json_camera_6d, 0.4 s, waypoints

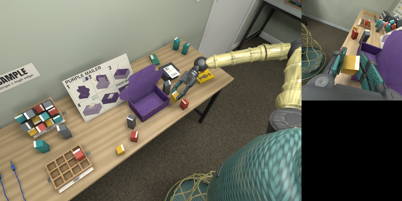R 153 -37 1082, -63 77 14, -68 -62 39, 39. Base. Camera 1053, 4 -56 -83
{"arm": {"position": [0.153, -0.037, 1.082], "rotation": [-0.385, -0.146, -0.911, -0.679, -0.624, 0.387], "gripper": 0.039}, "base": [0.000, 0.000, 0.000]}

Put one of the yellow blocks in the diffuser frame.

{"arm": {"position": [0.154, -0.037, 1.081], "rotation": [-0.385, -0.146, -0.911, -0.678, -0.625, 0.387], "gripper": 0.030}, "base": [0.000, 0.000, 0.159]}
